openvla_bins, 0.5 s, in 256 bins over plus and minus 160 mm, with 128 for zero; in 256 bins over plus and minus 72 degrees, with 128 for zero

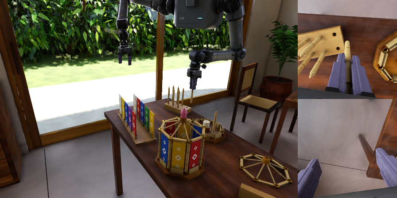R -191 -289 1495, -1 93 38, 79 23 -56, 94. L 292 -78 1248, -1 92 38, 38 36 -85, 11. Base. Camera 600, 1 -93 -38

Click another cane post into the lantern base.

128 128 128 128 128 128 255 164 172 50 128 128 128 0 128 128 128
